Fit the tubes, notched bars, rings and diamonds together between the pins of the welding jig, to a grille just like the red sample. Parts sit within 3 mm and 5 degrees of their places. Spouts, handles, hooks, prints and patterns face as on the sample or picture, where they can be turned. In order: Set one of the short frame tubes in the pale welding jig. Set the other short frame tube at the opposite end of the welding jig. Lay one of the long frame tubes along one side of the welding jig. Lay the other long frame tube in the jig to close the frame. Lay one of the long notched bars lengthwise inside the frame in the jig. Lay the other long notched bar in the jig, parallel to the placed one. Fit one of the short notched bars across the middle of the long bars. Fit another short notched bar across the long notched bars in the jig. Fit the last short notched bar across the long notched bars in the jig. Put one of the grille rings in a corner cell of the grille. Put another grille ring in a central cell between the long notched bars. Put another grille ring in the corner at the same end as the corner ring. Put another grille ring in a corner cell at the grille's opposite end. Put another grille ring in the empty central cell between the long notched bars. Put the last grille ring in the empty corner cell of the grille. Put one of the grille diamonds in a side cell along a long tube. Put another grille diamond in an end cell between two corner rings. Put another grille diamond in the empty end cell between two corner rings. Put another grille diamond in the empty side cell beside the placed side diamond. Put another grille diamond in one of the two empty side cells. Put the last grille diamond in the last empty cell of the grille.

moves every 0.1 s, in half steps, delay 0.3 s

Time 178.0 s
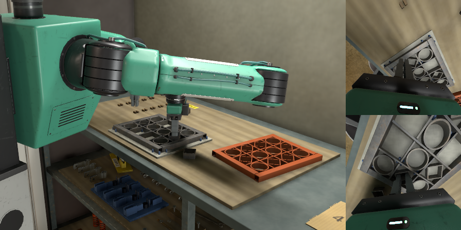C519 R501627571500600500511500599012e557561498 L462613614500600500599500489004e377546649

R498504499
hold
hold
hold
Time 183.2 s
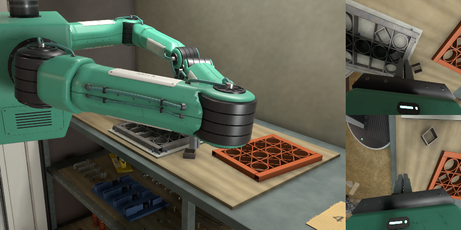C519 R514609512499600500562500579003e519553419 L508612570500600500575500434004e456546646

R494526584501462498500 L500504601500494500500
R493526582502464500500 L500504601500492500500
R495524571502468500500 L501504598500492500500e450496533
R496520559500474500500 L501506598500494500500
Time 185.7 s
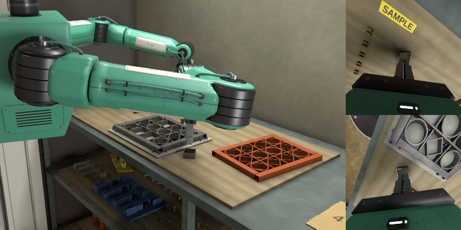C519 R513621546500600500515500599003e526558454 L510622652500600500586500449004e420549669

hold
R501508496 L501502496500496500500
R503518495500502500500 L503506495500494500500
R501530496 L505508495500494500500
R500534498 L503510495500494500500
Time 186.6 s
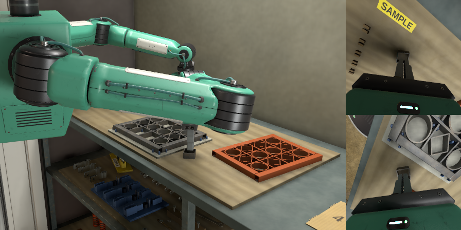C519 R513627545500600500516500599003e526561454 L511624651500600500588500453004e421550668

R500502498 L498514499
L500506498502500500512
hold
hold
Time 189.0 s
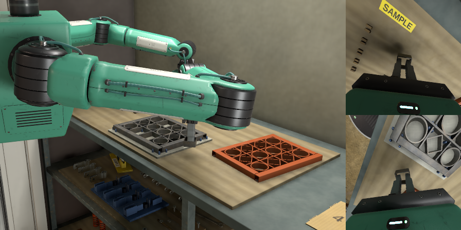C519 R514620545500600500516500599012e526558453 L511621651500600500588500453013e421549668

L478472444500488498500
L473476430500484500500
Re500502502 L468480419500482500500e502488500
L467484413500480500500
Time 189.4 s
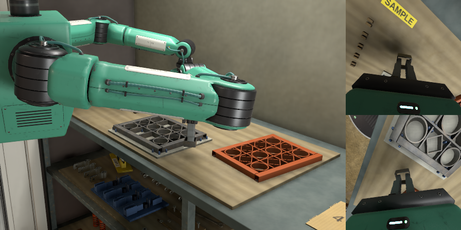C519 R514620545500600500516500599012e526558453 L510619648500600500590500456013e420548669

L464492410500480500500
L463498408500480500500
L464504410500480500500
L466508412498480500500
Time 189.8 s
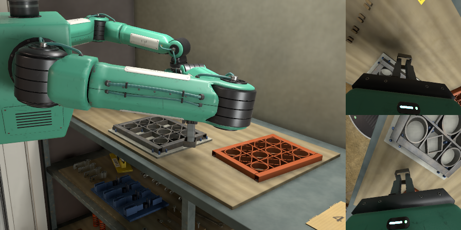C519 R514620545500600500516500599012e526558453 L503615630500600500595500469013e419546669

L468514421498482500500
L473518432500486500500
L480522451500490500500e522506490
L486522466500494500500
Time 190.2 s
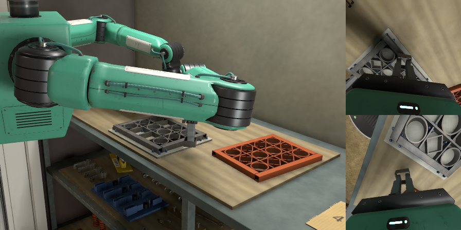C519 R514620545500600500516500599012e526558453 L496616612500600500599500483013e422547668

L492512483500496500500
R498496499
hold
L500498498
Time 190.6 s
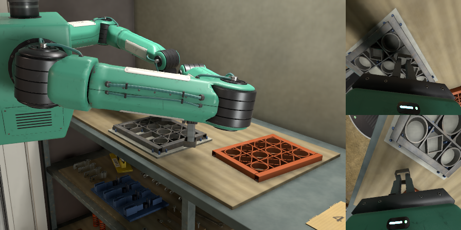C519 R514620545500600500516500599012e527559453 L492621603500600501599500490013e426549666

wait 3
L498498499
L497502497
L497504497
L498508499
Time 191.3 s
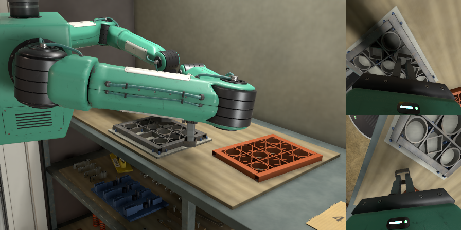C519 R514620545500600500516500599012e527558453 L492621603500600500600500490013e426549666

L500508498
L500510498
L498508499
L498508499
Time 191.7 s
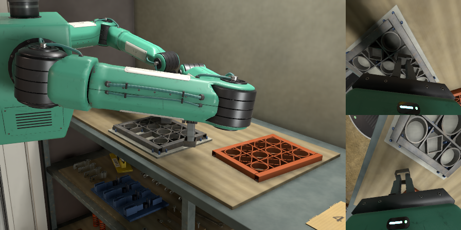C519 R513620545500600500516500599012e527558453 L492623603500600500600500490013e426550666

L498508499
L498510499
L498510499
L500510498
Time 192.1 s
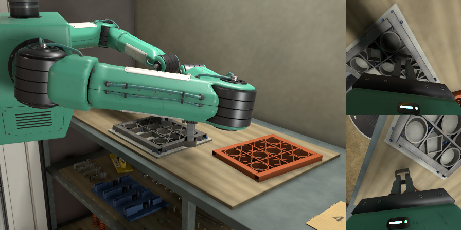C519 R513620545500600500516500599012e527558453 L492625603500600500600500490013e427551666

L500508498
L500508498
L498506499
L498506499
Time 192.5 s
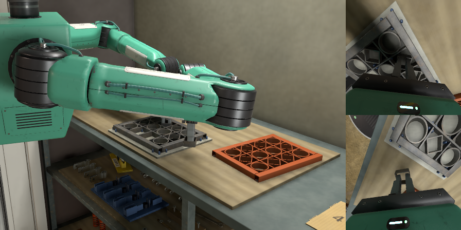C519 R513620545500600500516500599012e527559453 L492628603500600500600500490013e427552666

hold
hold
L500500498500500500494
hold
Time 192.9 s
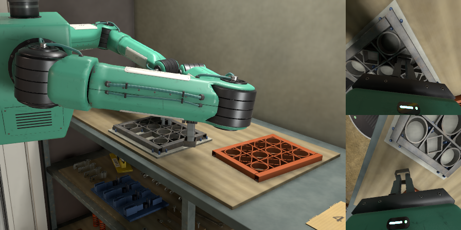C519 R513620545500600500516500599012e527558453 L492629603500600500600500490012e427553666

hold
L498498499
L498494499
L498488499
R494494501 L498476499
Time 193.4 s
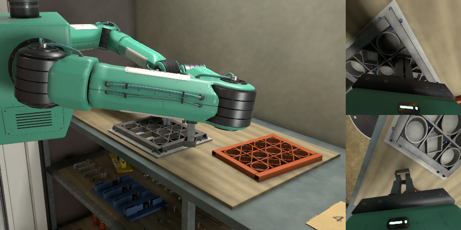C519 R514620545500600500516500599012e527559453 L492629603500600500600500490003e427553666

R482486511 L498462499
R467478525500498500500 L499456504
R452478539 L497464523500498500500
R440482550500498500500 L497476546500496500500
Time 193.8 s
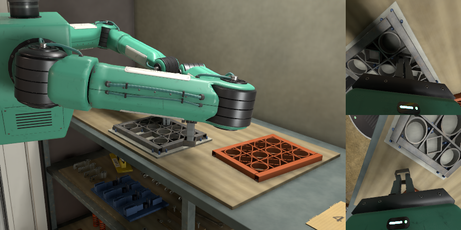C519 R513619545500600500516500599012e527558453 L492626603500600500600500490003e427552666

R429488556500496500500 L497480573500494500500e459486516
R426494559 L495480590500492500500e449486519
R424500562500496500500 L494480602500490500500e441486521
R427506557 L493482607500488500500
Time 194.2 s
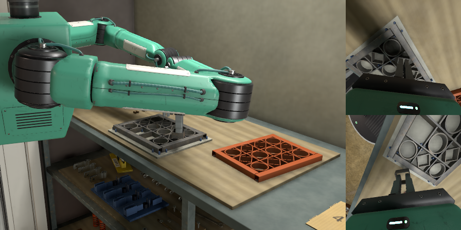C519 R503616554500600500514500599012e527557463 L492620609500600500600500492003e423549668

R438510548500498500500 L495482608500488500500
R451516537500498500500 L495484608500490500500
R465522527 L495488608502490500500
R477518516 L495490608502488500500
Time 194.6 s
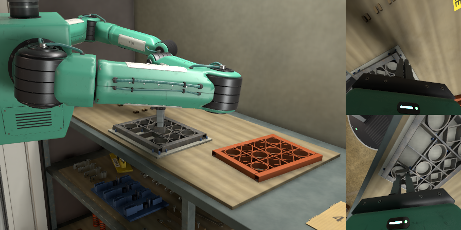C519 R487616567500600500512500599012e524559480 L491616631500600499600500500003e410546672

R489510507 L496492610502488501500e479492505
L496494610500490502500
L495496608500490500500
R497498497 L495500608502490500500
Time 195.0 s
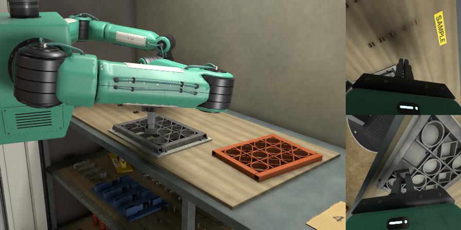C519 R481620572500600499511501599012e521561489 L490614652500600500600500507003e401546674

L495502608502488500500
L494504609502488500500
L494506609502490500500
L495508608502490500500
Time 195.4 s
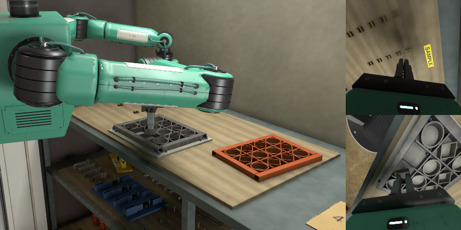C519 R481621573500600500511500599012e521561489 L490614678500600500599500515003e397546674

L497510608502488500500
L496512604502488500500
L497514589502492500500e551508490
L497516571502494500500
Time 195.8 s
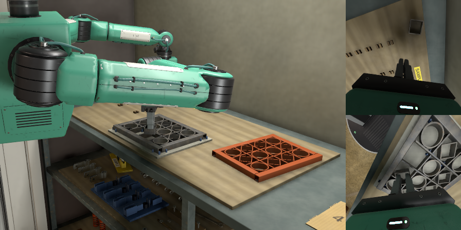C519 R481621573500600500511500599012e521561489 L489616702500600499597501523003e400547674

L500514549502494500500
L499512529
L498506511
L498500500
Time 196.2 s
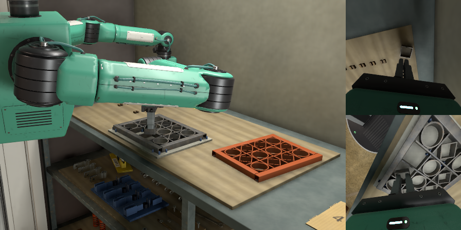C519 R481621573500600500511500599012e521561489 L488620720500600499596500529003e408549672

hold
hold
hold
hold
R500500498
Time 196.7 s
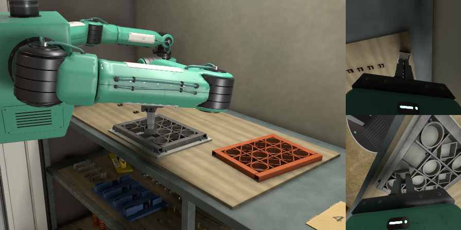C519 R481621573500600500511500599012e521561489 L488622723500600500595500530003e411550672

R498502500
R498504500
R498506499
R498508499
R498510499
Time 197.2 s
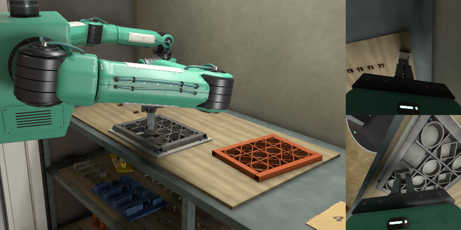C519 R481621573500600500511500599012e521562490 L488622723500600500595500530003e411550671

R500508498
R499508496
R499508496502500500500
R498508499
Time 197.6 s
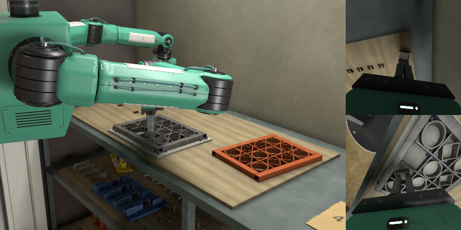C519 R480624573500600500511500599012e520563490 L488622723500600500595500530003e411550671

R498508499
R498510499
R499510496
R499510496
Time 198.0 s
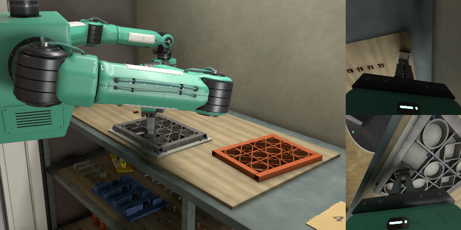C519 R481625573500600500511500599012e520564489 L488622723500600500595500530003e411550671

R500506498
R500504498
R500502498
hold
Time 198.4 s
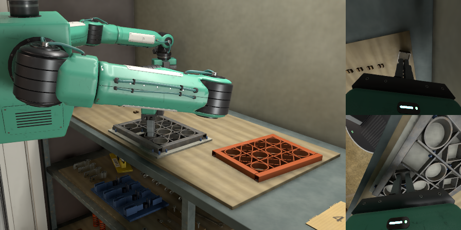C519 R480628573500600500511500599012e520565489 L488622723500600500595500530003e411550671

hold
R500498498500500500494 L501506496500502500500
L503516495500504500500
L501526496
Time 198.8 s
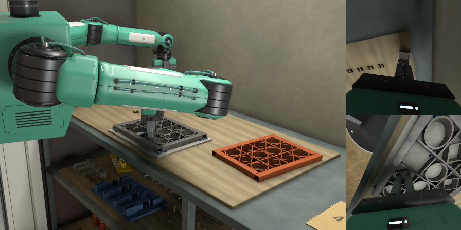C519 R481629573500600500511500599012e520566489 L488622723500600500595500530003e411550671

L500532498
R497498497 L497528497
L497522497
R499490496 L499512496
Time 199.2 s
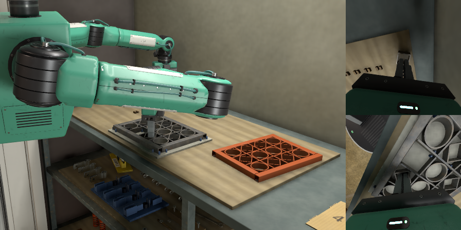C519 R481629573500600500511500599003e520566489 L489626723500600500596500529003e413552671

R500482498 L499506496500500500512
R500466498
R499458496
R507464488500494500500
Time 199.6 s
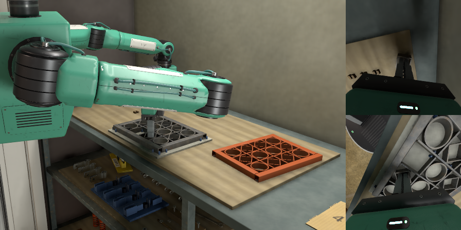C519 R481627573500600500511500599003e520565489 L489631723500600500596500529004e414555671

R515478478500486500540
R528484462500480500540
R536482452500474500540
R544476444500468500540 L497492497
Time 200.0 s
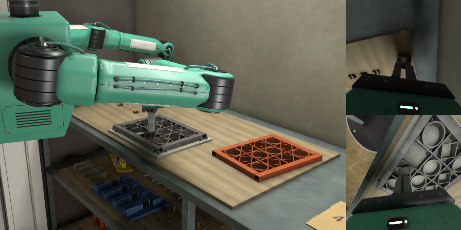C519 R482621572500600500508500600003e521561489 L489631723500600500596500529012e414555670

R548474443500466500540 L497484497
R547474441500466500540 L498470499
R545474440500466500522 L500460498
R547472439500464500500 L499458496
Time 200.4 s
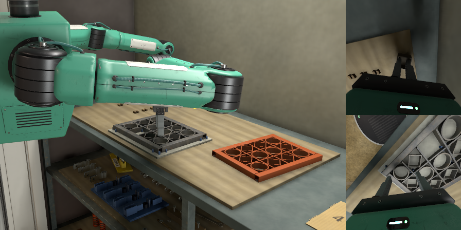C519 R490617562500600500488500599078e524558478 L489631723500600500596501529012e414555670

R547474439500464500500 L499462496
R549474439500466500500 L497472497
R547476441500466500500 L498480499
R541478449500470500500
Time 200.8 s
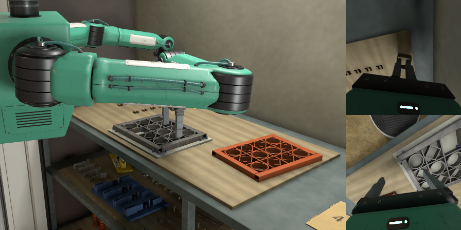C519 R500611550500600501463499593110e527553463 L489624723500600500596500529012e412552671

R533480457500474500500 L499494496
R525484467500482498500
R517490477500488498500
R507494488500494500500
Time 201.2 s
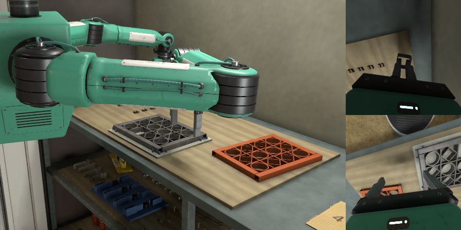C519 R509607539500600501443499582110e527550449 L489621723500600500596500529012e412550671

hold
hold
hold
hold
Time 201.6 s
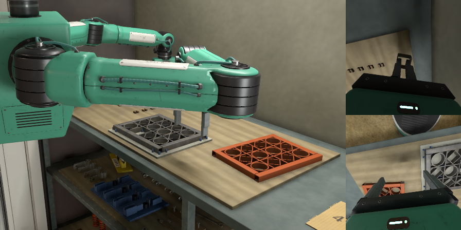C519 R513605535500600501437500577110e526548443 L489621723500600500596500529012e412550671

R499500496
hold
L497494497
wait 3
L497490478502502500500
L493484456
